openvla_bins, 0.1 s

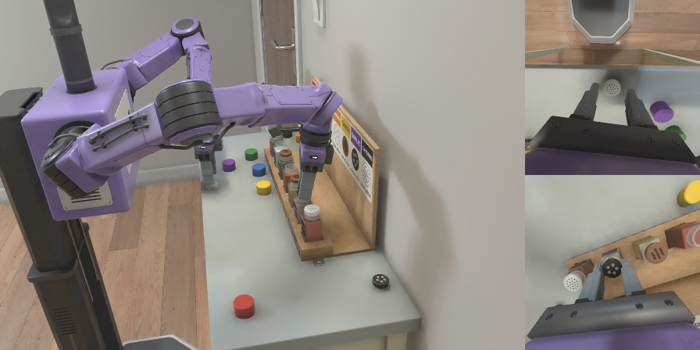R 97 33 1084, -12 87 48, 3 -48 88, 32. L -148 -1 1323, 7 88 47, 3 -47 88, 47. Base. Camera 660, -7 -88 -47

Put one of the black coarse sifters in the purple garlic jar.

128 128 128 128 128 128 59 128 128 128 128 128 128 127 128 128 128
